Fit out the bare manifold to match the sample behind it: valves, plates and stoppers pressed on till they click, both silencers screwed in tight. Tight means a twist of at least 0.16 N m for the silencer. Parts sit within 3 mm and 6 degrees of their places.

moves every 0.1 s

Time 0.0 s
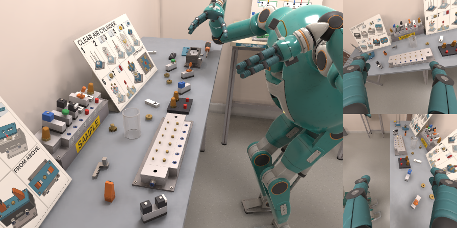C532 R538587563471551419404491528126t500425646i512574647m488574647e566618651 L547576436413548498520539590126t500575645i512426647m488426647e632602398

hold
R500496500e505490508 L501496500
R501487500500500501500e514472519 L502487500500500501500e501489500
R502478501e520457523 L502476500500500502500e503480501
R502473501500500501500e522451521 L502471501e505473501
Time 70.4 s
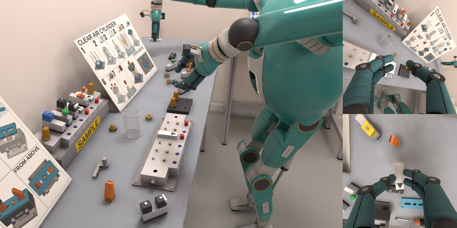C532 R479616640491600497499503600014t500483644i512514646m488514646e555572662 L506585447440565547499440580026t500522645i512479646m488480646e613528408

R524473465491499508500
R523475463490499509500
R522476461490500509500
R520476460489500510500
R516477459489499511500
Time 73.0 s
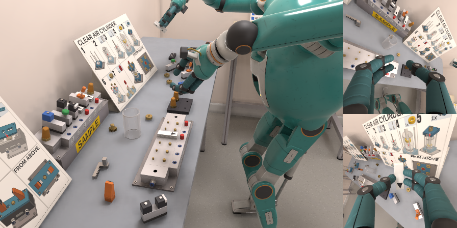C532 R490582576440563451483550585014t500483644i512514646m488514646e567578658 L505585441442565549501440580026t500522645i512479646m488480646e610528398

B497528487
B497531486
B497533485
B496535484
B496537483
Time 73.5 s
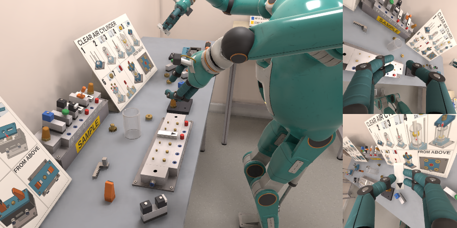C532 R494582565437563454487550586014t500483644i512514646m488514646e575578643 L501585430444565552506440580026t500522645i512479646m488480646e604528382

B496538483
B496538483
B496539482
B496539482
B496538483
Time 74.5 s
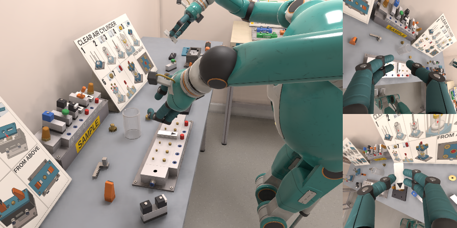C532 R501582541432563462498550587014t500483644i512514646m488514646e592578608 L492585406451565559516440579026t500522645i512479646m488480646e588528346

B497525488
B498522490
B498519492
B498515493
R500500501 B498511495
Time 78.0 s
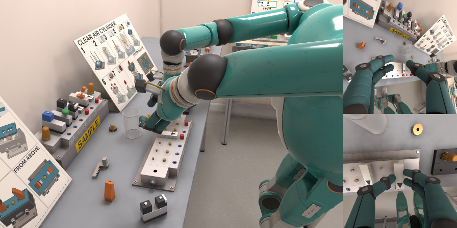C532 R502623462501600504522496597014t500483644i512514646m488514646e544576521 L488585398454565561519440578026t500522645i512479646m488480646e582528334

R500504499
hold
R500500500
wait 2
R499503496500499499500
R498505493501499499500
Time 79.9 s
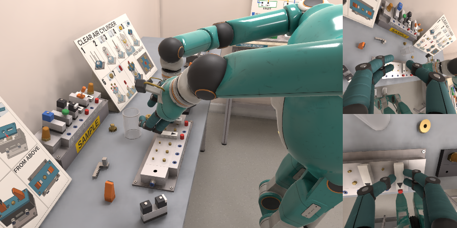C532 R501627460502600505520495598014t500483644i512514646m488514646e544577518 L488585398454565561519440578026t500522645i512479646m488480646e582528334

R501503500
R501504500
R501505500
R501507500e500500501
R501509500
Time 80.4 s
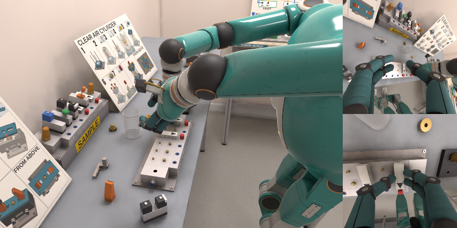C532 R501628460502600505520495598014t500484644i512514646m488514646e544577518 L489585398454565561519440578026t500522645i512479646m488480646e582528334

R501510500
R501512500
R501513500
R501514500
R501514500
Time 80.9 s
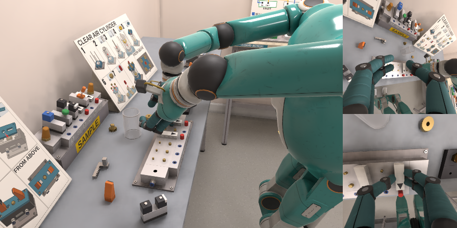C532 R501630460502600505520495598014t500484644i512515646m488515646e545578518 L489586398454565561519440578026t500522645i512479646m488480646e582529334

R501515500
R501516500
R499501500500500500500 L498501500
hold
hold
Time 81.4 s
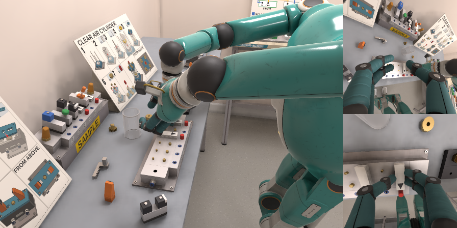C532 R501630460502600504520495598014t500485644i512515646m488515646e544578518 L488586398454565561519440578026t500522645i512479646m488480646e582529334

hold
hold
hold
R499500500
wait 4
R500500500
hold
hold
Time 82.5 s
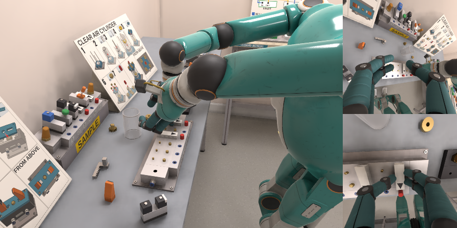C532 R501630460501600504520495598015t500484644i512516647m488516646e545578518 L488585398454565561519440578026t500522645i512479646m488480646e582528334

hold
Rt500515493i500487495m500487495
R499502500t500504499i500497499m500497499
Rt500499500i500501500m500501500
R499502499t500498500i500502500m500502500
Rt500497500i500503500m500503500
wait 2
R500501500
Rt500497501
hold
R500498500
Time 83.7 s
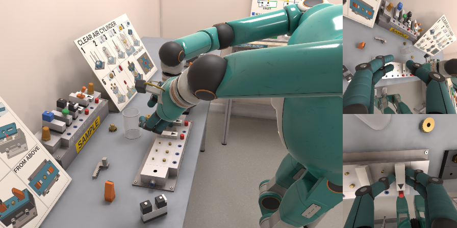C532 R501630460501600504520496598021t500481644i512519647m488519647e545578518 L488586398454565561519440578026t500522645i512479646m488480646e582528334

R500489501500499500500
R500481504499497501500i500501500m500501500
R501478509496492503500
R502481515495488504500i500501500m500501500
R503486518495485505500m500501500
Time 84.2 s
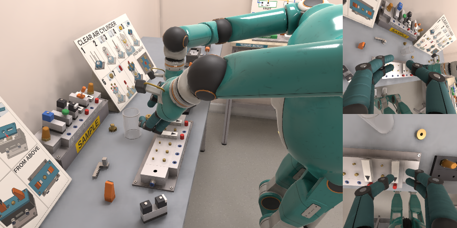C532 R501620464496600499507502600024t500479645i512520647m488520647e544576525 L488586398454565561519440578026t500522645i512479646m488480646e582528334

R503490519495484505500t500499501
R502493519495483505500
R502495519496483505500
R503497520497483505500
R502498520498482505500
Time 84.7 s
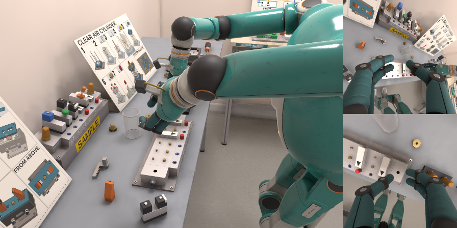C532 R502617475487599488474508596026t500478646i512521647m488521647e547578543 L488586398454565561519440578026t500522645i512479646m488480646e582529334

R502498520499482505500
R502498520500482504500
R502499521501482504500e508497523
R502500521501482503500e509496522
R502501521502482502500
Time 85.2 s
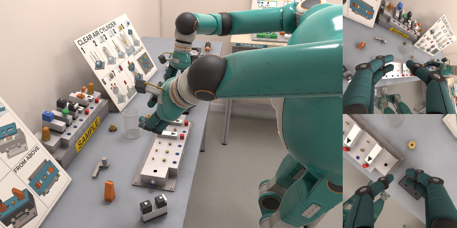C532 R503616486484597484443504582026t500478646i512521647m488521647e552578556 L488586398454565561519440578026t500522645i512479646m488480646e582528334

R502500520503483502500
R502501520504483502500
R501501520505482501500
R501501520505482500500
R501501520505482499500
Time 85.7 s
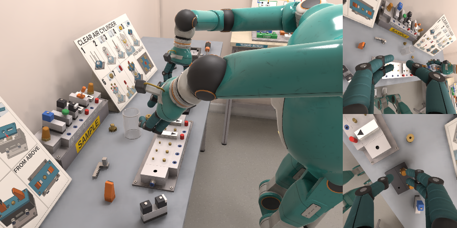C532 R504617497487598487419497559026t500478646i512521647m488521647e556576563 L488586398454565561519440578026t500522645i512479646m488480646e582529334

R502501520506483498500
R501501519507483498500
R501502518507484497500
R501502516506485496500
R501502514505487496500
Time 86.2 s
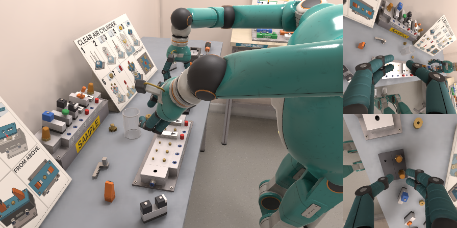C532 R505618507494600495405496531026t500478646i512521647m488521647e557573565 L488586398454565561519440578026t500522645i512479646m488480646e582529334

R500501512505490497500
R500501509504493498500
R500501505502495498500
R501501503501497499500
R500500501501499500500
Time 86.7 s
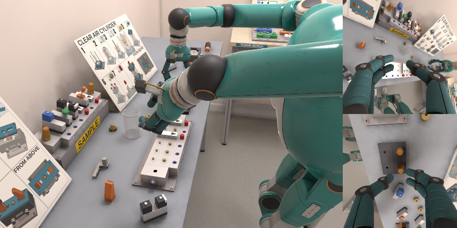C532 R505618510498600500402498521026t500478646i512521647m488521647e557572565 L488586398454565561519440578026t500522645i512479646m488480646e582529334

hold
hold
hold
R500507500t500497500i500503500m500503500
R499514501
R499520501i500503500
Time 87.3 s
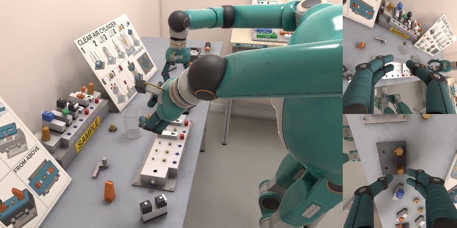C532 R505621510498600500402498521030t500476646i512522647m488523647e557573565 L488586398454565561519440578026t500522645i512479646m488480646e582529334

R499522501
R500522501
R500518500
R500513500
R500508500
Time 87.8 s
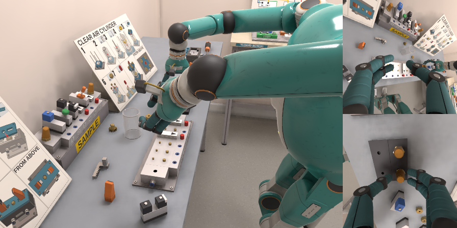C532 R504631511498600500402498521032t500475646i512524647m488524647e558578565 L488586398454565561519440578026t500522645i512479646m488480646e582529334

R500504500
hold
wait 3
R500501500t500506500i500494500m500494500
R500502499
Rt500506500i500494500
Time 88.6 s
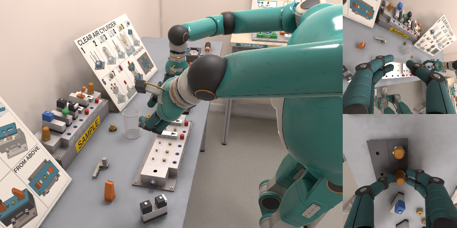C532 R504633511498600500402498521024t500479646i512520647m488520647e558579565 L488586398454565561519440578026t500522645i512479646m488480646e582529334

Rt500506500i500494500m500494500
Rt500506500i500494500m500494500
Rt500506500i500494500m500494500
Rt500501500i500494500m500499500
Ri500494499
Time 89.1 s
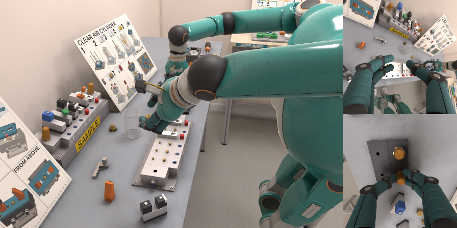C532 R504633510498600500402498521012t500485646i512512647m488515648e558579565 L488586398454565561519440578026t500522645i512479646m488480646e582529334

Rt500503499i500499499m500497499
Rt500509497i500497498m500493498
Rt500513495i500494497m500491496
hold
Rm500491497
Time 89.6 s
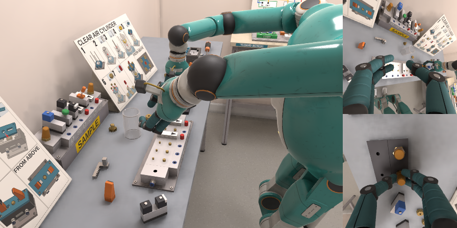C532 R504633510498600500402498521009t500486646i512511646m488514647e558579565 L488586398454565561519440578026t500522645i512479646m488480646e582529334

Rt500510496i500493498
hold
hold
hold
R500490500
R500479499e497486501
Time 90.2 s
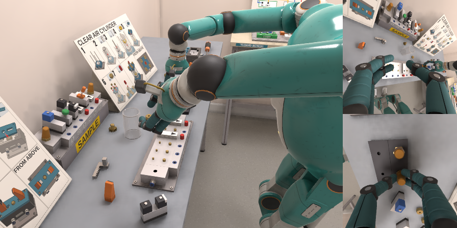C532 R504630510498600500402498521009t500486646i512511647m488514647e558578565 L488586398454565561519440578026t500522645i512479646m488480646e582529334

R499468495
R500462489
R499462476
R499468464
R499480454
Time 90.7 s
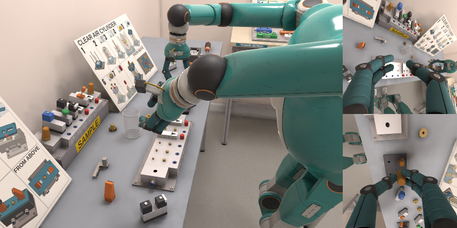C532 R504612498498600500402498521009t500486646i512511647m488514647e552569558 L488586398454565561519440578026t500522645i512479646m488480646e582528334

R500492450
R500503449
R500509453
R500515461e492503469
R500518470
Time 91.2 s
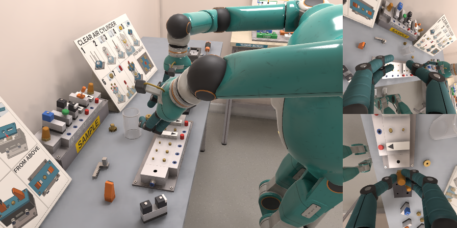C532 R505616474498600501402498521009t500486646i512511647m488514647e545569538 L488586398454565561519440578026t500522645i512479646m488480646e582528334

R500517482t500511496i500493497m500490496
R500515492i500492497m500489496
R500510498
R500505500t500511495
hold
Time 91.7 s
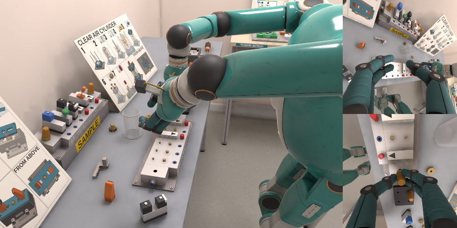C532 R505621471498600500402498521009t500487646i512511647m488514647e544572534 L488586398454565561519440578026t500522645i512479646m488480646e582528334

R500500500
hold
hold
R500503499
R499506498
R499506499
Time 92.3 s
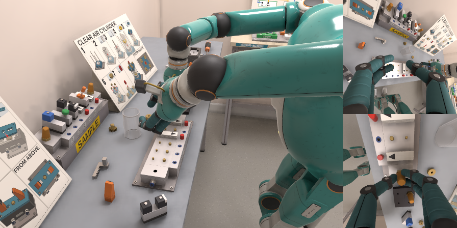C532 R504623470498600500402498521009t500487646i512511647m488514647e544573534 L488586398454565561519440578026t500522645i512479646m488480646e582528334

R500504500
R500502500
R500501500
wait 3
R500500500
R500501500
hold
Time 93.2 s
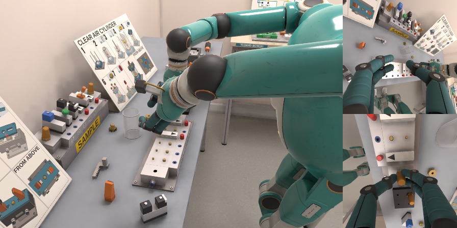C532 R504624470498600500402498521009t500487646i512511647m488514647e545573534 L488586398454565561519440578026t500522645i512479646m488480646e582528334

R501502501
R501502501
R500502501
R500502500
R500502500
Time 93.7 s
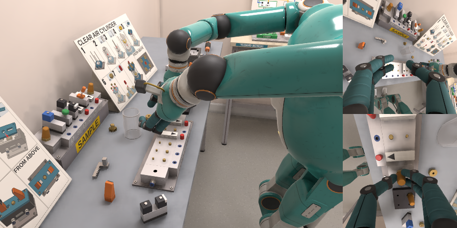C532 R504625470498600500402498521009t500487646i512511647m488514647e545574534 L488586398454565561519440578026t500522645i512479646m488480646e582528334

R500502500
R500502500
R500502500
R500502500
Rt500512495i500493497
R499502500t500513495i500492497m500489496
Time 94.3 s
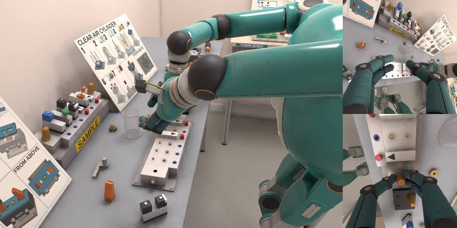C532 R505626470498600500402498521008t500486646i512510646m488514647e545575534 L488586398454565561519440578026t500522645i512479646m488480646e582528334

R500500500t500514494i500492496m500488495
hold
hold
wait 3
R499500499500508500500t500516493i500490496m500486495
R499500499499518500500t500524488i500484493m500480491
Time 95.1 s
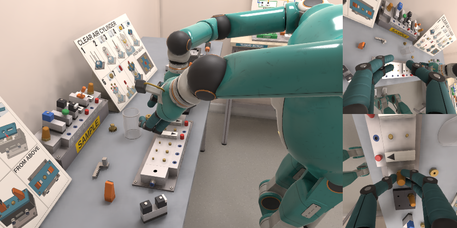C532 R505626470498600501403498526008t500486646i512510646m488514647e545575534 L488586398454565561519440578026t500522645i512479646m488480646e582528334

R499500499499528501500t500525487i500483492m500479490
R499500499499537501500
R498500499499546500500
R498500499499552500500
R498500499499555501500e501504498
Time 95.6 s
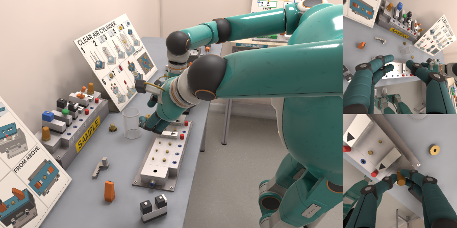C532 R504626470498600500445499584007t500487645i512509646m488514647e545578533 L488586398454565561519440578026t500522645i512479646m488480646e582528334

R499500500499554501500
R499500500499546501500
R499500499499536500500
R499500499499521500500
R500500499
